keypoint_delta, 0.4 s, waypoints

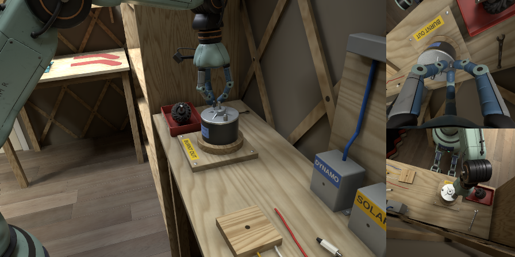R 37 307 725, 3 100 -9, 69 5 73, 15, tips 0 -15 147, 13 7 146, -14 8 147. Base. Camera 442, -3 48 88, 100 6 0

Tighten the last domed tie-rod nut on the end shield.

R501499500529499496470502505t500501500i500500500m500500501 B500501500
